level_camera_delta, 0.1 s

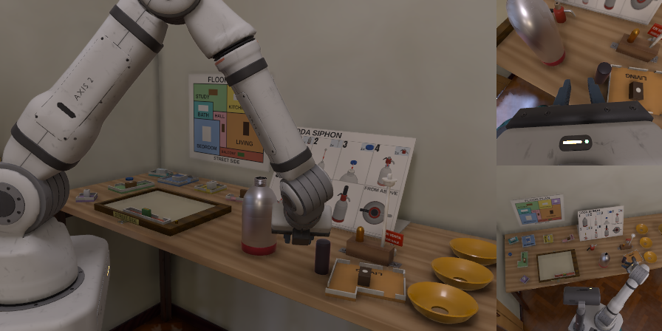R 112 325 792, 6 68 73, 100 1 -9, 33. Base. Camera 422, 0 21 98, 100 -2 0

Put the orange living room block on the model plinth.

R559503490499513500500
